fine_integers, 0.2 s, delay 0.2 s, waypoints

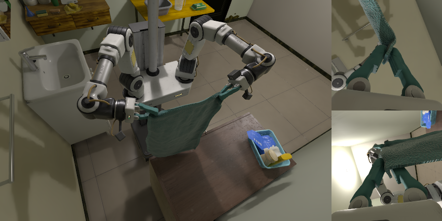R 436 -208 1300, 42 90 -14, 2 -16 -99, 2. L 461 48 1297, 13 -91 -39, 73 -18 66, 2. Camera 696 -326 1741, -48 30 -83, 43 90 7
43603,-20848,130013,-17008,2989,-3851,226,46052,4840,129748,17907,8748,-4068,232

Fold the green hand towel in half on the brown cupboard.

44100,-17284,129885,-17008,2949,-3870,0,45451,9146,130011,18064,8887,-3707,0
